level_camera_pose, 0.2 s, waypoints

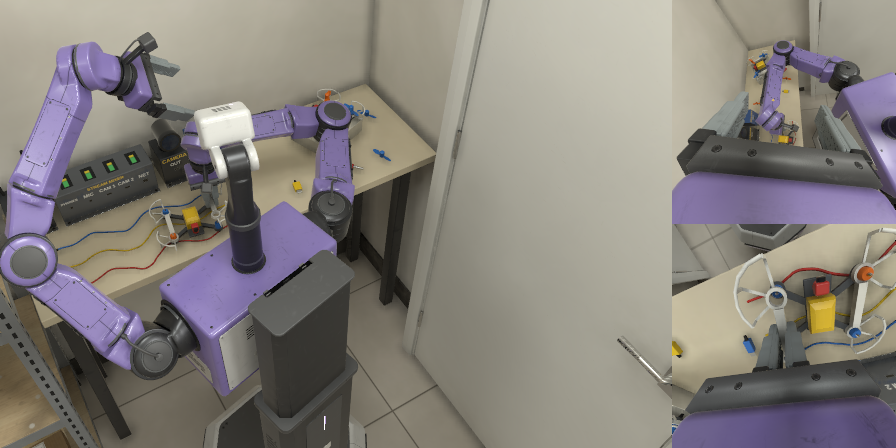R -299 1246 1168, 0 100 0, -93 0 -37, 11. L -292 806 1043, 59 63 51, 35 37 -86, 94. Base. Camera 1318, 1 75 66, 100 -2 0
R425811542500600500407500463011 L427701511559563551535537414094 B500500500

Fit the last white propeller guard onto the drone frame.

R425817542500600500407500463000 L427701511559563550535536414094 B501500500
